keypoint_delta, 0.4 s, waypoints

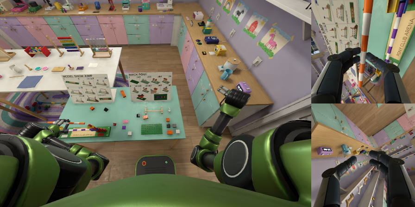R 452 538 434, 8 54 84, -86 -38 33, 29, tips 0 -24 146, 12 22 147, -12 22 146. L -628 697 267, -10 65 75, -9 74 -66, 9, tips 0 13 145, 12 -12 146, -12 -12 147. Base. Head -2 58. Camera 1694, 0 85 53, 100 0 0

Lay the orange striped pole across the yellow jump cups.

R500500500496498502504502499t500499499i500500500m500500500 L487558503518504495512518485t500488495i500509496m500510496 B500500500 E499500
